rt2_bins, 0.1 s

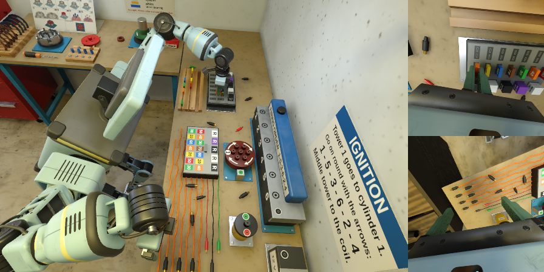R 440 -373 268, 0 0 -100, 0 100 0, 110. L 521 391 95, 0 0 -100, 2 100 0, 8. Base. Camera 543 -495 912, -5 58 -81, 98 17 6

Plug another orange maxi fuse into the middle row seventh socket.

0 128 128 128 128 128 128 0 131 129 122 128 128 136 255 128 128 128
